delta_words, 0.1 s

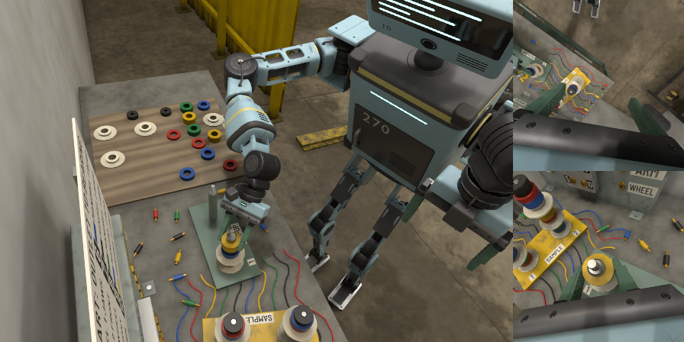R 7 813 494, -31 77 -57, -87 1 49, 48. L 351 497 325, 0 100 0, 69 0 -72, 110. Base. Camera 1755, 6 74 67, 100 -9 0

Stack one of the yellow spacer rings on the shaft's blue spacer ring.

R down 17 tipaway 0 close 10 L right 0
